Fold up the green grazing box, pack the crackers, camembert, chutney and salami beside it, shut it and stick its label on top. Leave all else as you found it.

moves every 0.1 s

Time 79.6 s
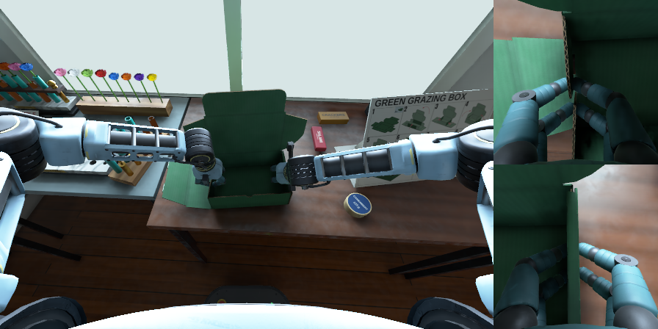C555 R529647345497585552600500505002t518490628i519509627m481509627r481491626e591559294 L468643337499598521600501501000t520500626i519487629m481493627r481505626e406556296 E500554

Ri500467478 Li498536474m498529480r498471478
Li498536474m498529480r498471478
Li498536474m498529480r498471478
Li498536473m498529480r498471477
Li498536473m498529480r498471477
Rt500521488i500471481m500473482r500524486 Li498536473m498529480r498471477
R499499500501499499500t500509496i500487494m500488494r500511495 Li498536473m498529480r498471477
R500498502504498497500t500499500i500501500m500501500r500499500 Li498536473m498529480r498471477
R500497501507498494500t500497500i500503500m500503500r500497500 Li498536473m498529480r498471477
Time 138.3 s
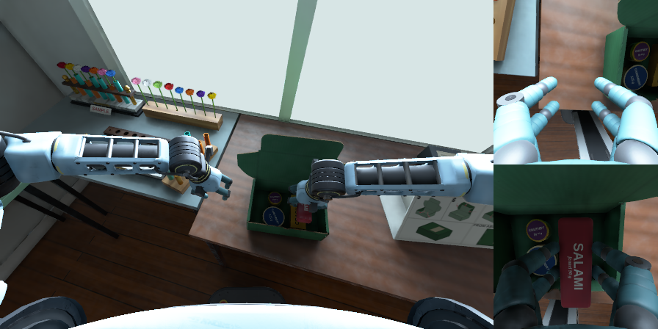C555 R543645319505597525599499484038t519473631i519527631m481527631r481473631e606560282 L473638323516598515598487485047t519531631i519469631m481469631r481531631e397559290 E500554

hold
hold
hold
R501500499
R501500499
hold
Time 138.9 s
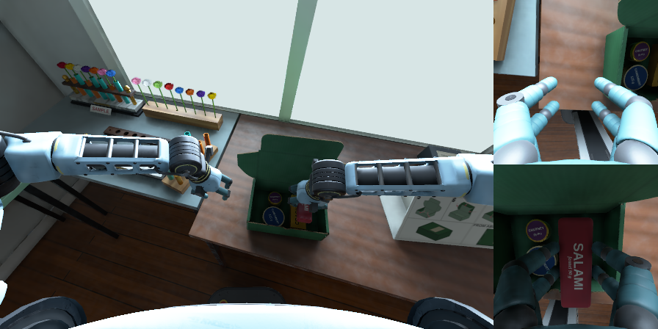C555 R543645319504597525599500484038t519473631i519527631m481527631r481473631e606560282 L473638323516598515598487485047t519531631i519469631m481469631r481531631e397559290 E500554

hold
hold
R501509502
R501520505
R501534505
R501542503
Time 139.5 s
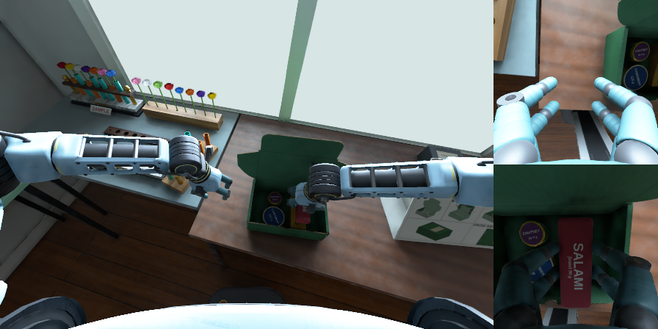C555 R544653321505597525599499484038t519473631i519527631m481527631r481473631e605563283 L473638323516598515598487485047t519531631i519469631m481469631r481531631e397559290 E500554

R500541501
R500535500e489515506
R500524498
R500515498
R500508498
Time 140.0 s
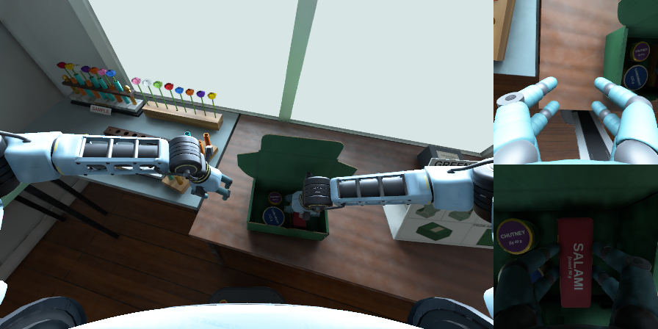C555 R544665321504597525599500484038t519473631i519527631m481527631r481473631e601569285 L473639323516598515598487485047t519531631i519469631m481469631r481531631e397559290 E500554

R500503499
hold
hold
R500503499t500506498i500490498m500490498r500510497 L501488506501507501500t500495500i500505500m500504500r500495500
Rt500502499i500497499m500497499r500503499 L502476514501514503500
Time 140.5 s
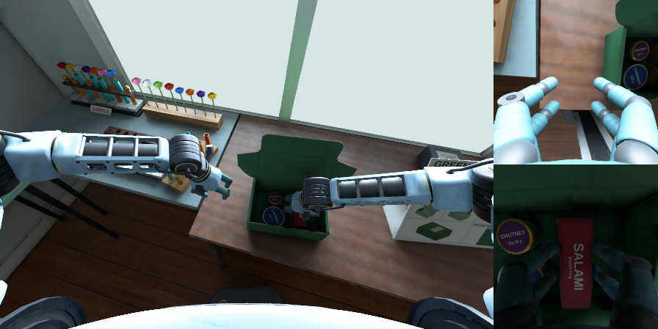C555 R544665321504597526599500484039t519473630i519528631m481528631r481473631e601569285 L473637324516598515597487481042t519529631i519470631m481470631r481529631e397559290 E500554

Rt500499500i500501500m500501500r500499500 L503460523502522506500t500495500i500505500m500504500r500495500
Rt500497500i500503500m500503500r500497500 L504451529503528508500t500495500i500505500m500504500r500495500
Rt500495500i500505500m500505500r500495500 L505444533503531508500t500495500i500505500m500504500r500495500
R500495499t500494500i500505500m500505500r500494500 L505442533503533508500m500504500
R500476497m500505500r500494500 L505441533503533508500t500499500i500501500m500501500r500499500
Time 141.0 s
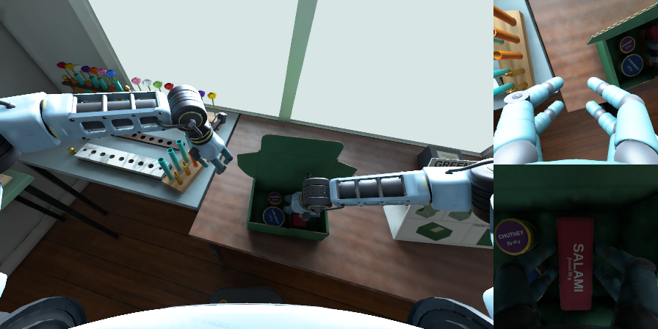C555 R544665321504597525599500484050t519467630i519533631m481533631r481467631e600569285 L475616337511599513582498443029t519522631i519477631m481476631r481522631e401549293 E500554

R500454495501499500500t500498500m500502500r500497500 L504442533503533509500t500496499i500506499m500506499r500494499
R502439494503498500500t500500501 L504442533504533509500t500499500i500501500m500502500r500499500
R504433493504496500500e522468484 L504442533504534509500t500501500
R507432491507493499500r500501500 L504441533504534509500r500502501
R509433490509491499500 L504441533504533509500t500501500
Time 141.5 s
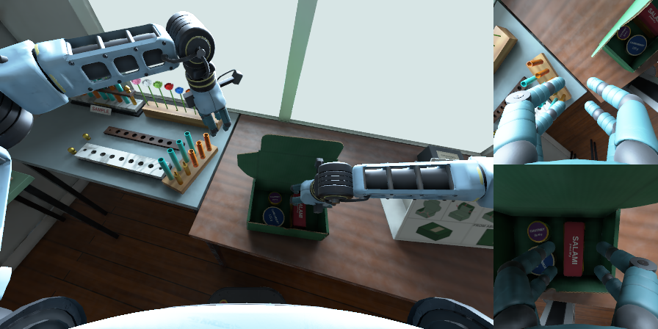C555 R545640319503595531599501489052t519466631i519534631m481534631r481466631e609559279 L476592352505599514546510412027t519522631i519479631m481478631r481521631e411540297 E500554

R509440491510491499500 L504442533504533509500r500501500
R508451492509492499500 L504444532504532509500
R505469495506494499500 L504450529503529508500
R503484497503497499500 L502459523503524506500
L501474514502516504500
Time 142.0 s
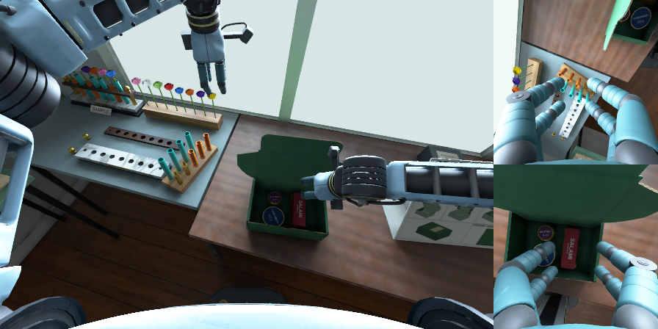C555 R548625317500592540600500498052t519466631i519534631m481534631r481466631e616553269 L478572363500599516507516402028t519522631i519478631m481478631r481522631e425532300 E500554

L499487507
hold
hold
hold
hold
hold
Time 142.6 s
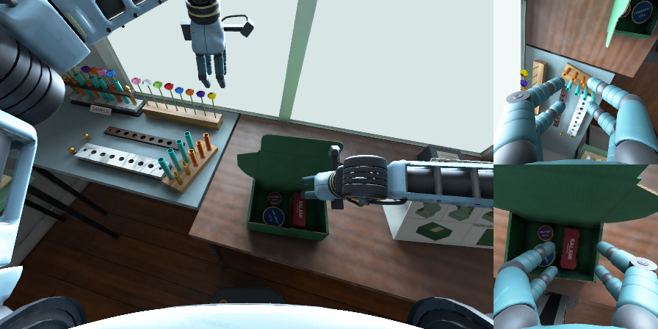C555 R548624317501591540600500498052t519466631i519534631m481534631r481466631e616553269 L478569365500599517500517401028t519522631i519478631m481478631r481522631e428531300 E500554

B499499499
B493494492
B481485479
B469477466
B462472458
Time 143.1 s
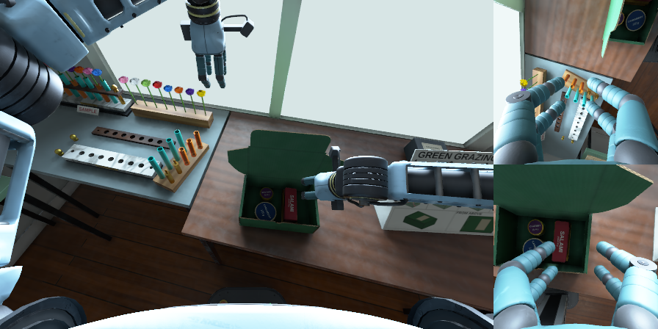C556 R549624315501592540600499498052t519466631i519534631m481534631r481466631e619553265 L478570364501599517500517401028t519522631i519478631m481478631r481522631e430530297 E500554

B462471458
B468475465
B480484478
hold
hold
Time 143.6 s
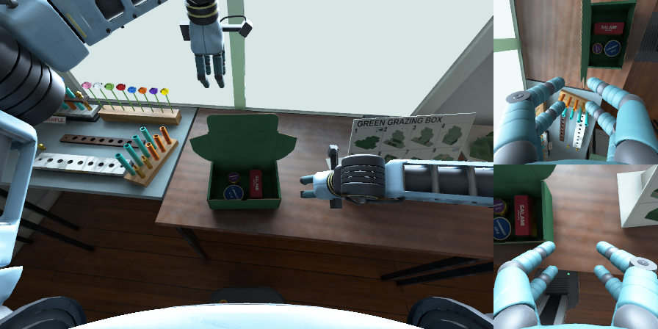C555 R546624318500591541600501499052t519466631i519534631m481534631r481466631e612553273 L476568366499598518500518402028t519522631i519478631m481478631r481522631e424531303 E500554

hold
hold
hold
hold
hold
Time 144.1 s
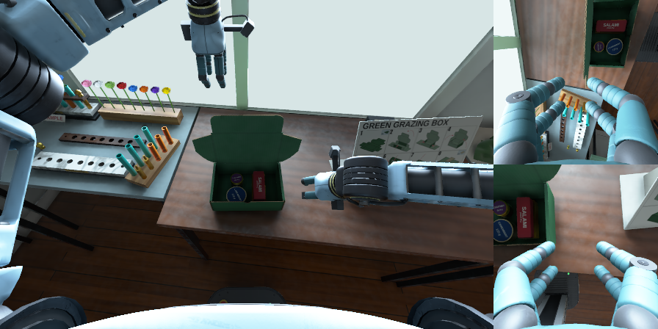C555 R548624316501591540600500498052t519466631i519534631m481534631r481466631e616553268 L478569365500598517500517402028t519522631i519478631m481478631r481522631e428530299 E500554

hold
hold
hold
hold
hold
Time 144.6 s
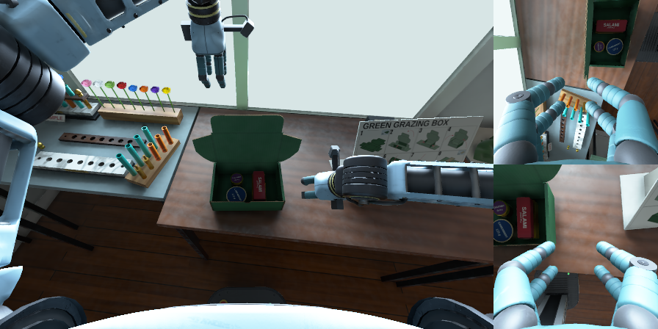C555 R548624317501592540600500498052t519466631i519534631m481534631r481466631e616553268 L478569365500599517500517401028t519522631i519478631m481478631r481522631e428531299 E500554

R500501498 L500500497
R499506499e499507501 L499507499e502508501
R499515500e499515501 L498516500e502516501
R499524500e499523502 L498525500e501524501
R499530499e499527502 L499530499e500528501
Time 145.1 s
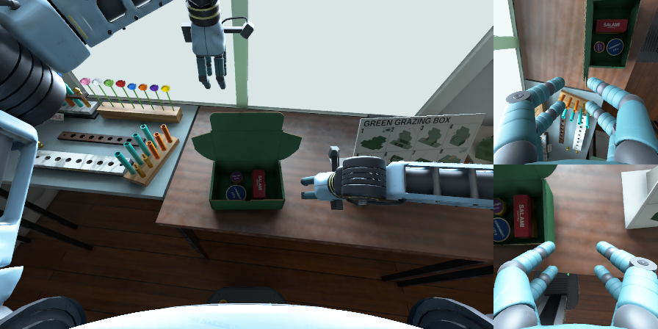C555 R548625317501592540600500498052t519466631i519534631m481534631r481466631e616553269 L478570366500599517500517401028t519522631i519478631m481478631r481522631e428531300 E500554

R499528499e499526502 L499528498e500527501
R499525499e499525501 L499525498e501525500
R499523499e500524501 L499523498e502525500
R499522499e500524500 L499521498e503525500
R499516499e501521499 L499516498e504521500
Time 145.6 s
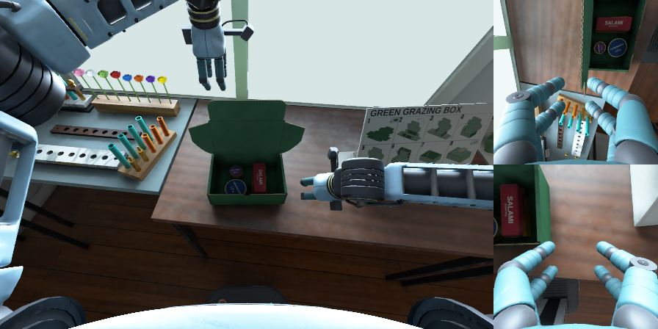C555 R548626317501591540600500498052t519466631i519534631m481534631r481466631e616555269 L478571366500598517500517402028t519522631i519478631m481478631r481522631e427532300 E500554

R500508499
hold
hold
hold
hold
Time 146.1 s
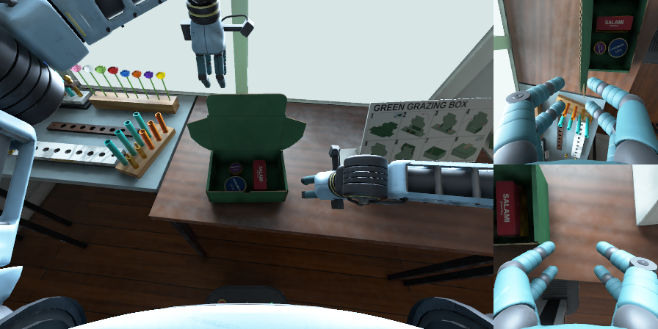C555 R548624317501591540600500498052t519466631i519534631m481534631r481466631e616553269 L478569365500598517500517402028t519522631i519478631m481478631r481522631e428530300 E500554

hold
R489501507t499512499i500488500m500488500r500512500 L501505498
R477503517501499500500t499505499i500493499m500493499r500507499 L502511498
R463505529t500515496i500477494m500477494r500523494 L503518497499499500500
R455509536501498500500t500504500i500496500m500495500r500504500 L503523498
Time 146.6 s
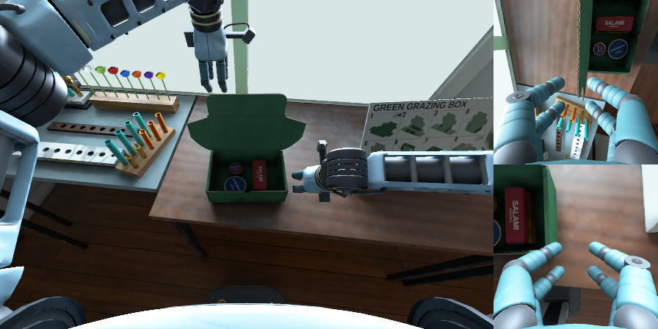C555 R540626323500591541600500499026t519478629i519520629m481520629r481480629e611553277 L479573365499599517501517401028t519522631i519478631m481478631r481522631e427532300 E500554

R456519539i500498501m500498501r500502501 L504526498
R462530537502499500500t500505500i500492499m500492499r500508499e458514538 L504526498
R475537528t500517494i500475490m500475490r500525490e468515526 L503523497
R487538520t500503499i500495499m500495499r500505499 L503519497
R496532512t500494502i500510503m500510503r500490503 L502515498
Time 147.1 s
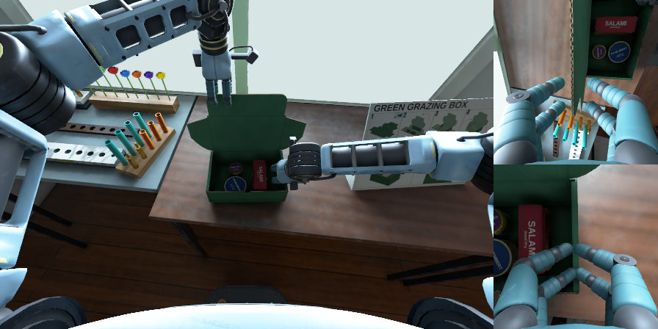C555 R528637336501591542600499500005t519487628i519508626m481506624r481493625e596558291 L481583365499599516501516401028t519522631i519478631m481478631r481522631e427536301 E500554

R500529507t500489504m500517507r500483506 L502511499
R501528507m500520509r500484505
Rm500525513r500494502
R499502504500500500500i500502501m500527516r500499501 L499502505
Rm500531518r500501500
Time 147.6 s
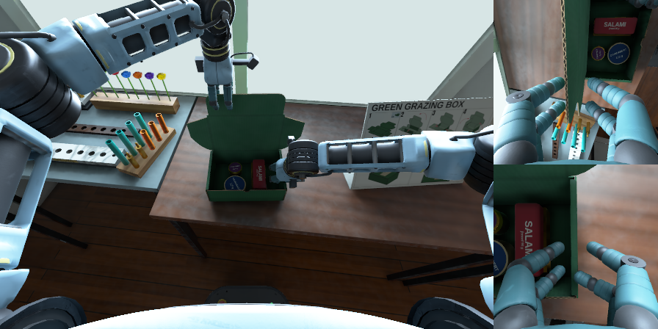C555 R528638339500592540600499501027t518478631i519522631m481507621r481477632e594559294 L481585366500599517501517401028t519522631i519478631m481478631r481522631e427538303 E500554

Rm500533516
Rm500519507
Rm500497499
R501499495t500505500i500495500m500487498r500506500 L500496494t500495500i500504500m500504500r500495500
R501508497502500501500m500487497 L500497495
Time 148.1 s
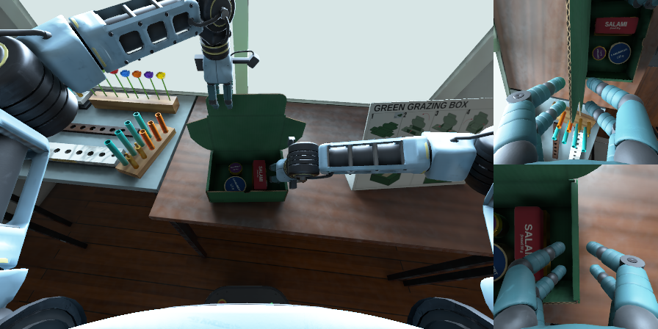C555 R529638338501591542600499500026t518479631i519521631m481528633r481478631e595559291 L481584365500599516501516401026t519521631i519479631m481478631r481521631e427537301 E500554

R501516499502499501500t500505500i500495500m500490498r500506500 L499498497t500495500i500504500
R501514500t500505500i500495500m500492499r500506500 Lt500495500i500504500m500504500r500495500
Rt500505500i500495500m500494500r500506500 Lt500495500i500504500m500504500r500495500
Rt500505500i500495500m500494500r500506500 Lt500495500i500504500r500495500
R499500498t500505500i500495500m500494500r500503500 L500499497t500495500i500504500m500504500r500495500
